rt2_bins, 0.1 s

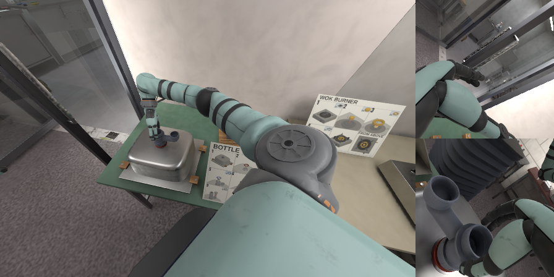R 518 -210 226, 0 0 -100, -75 67 0, 59, tips 13 3 104, 18 75 105, 3 75 105. L 480 150 432, 43 -90 10, -88 -39 27, 81, tips 13 10 103, 18 -89 104, 3 -89 105. Base. Head -46 49. Camera 74 -56 708, 42 -47 -78, -72 -70 4

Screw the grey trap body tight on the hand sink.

0 128 128 128 128 128 128 80 128 131 128 128 125 128 128 126 128 128 128 128 128 128 128 0 128 128 128 128 128 128 128 128 128 128 128 128 128 128
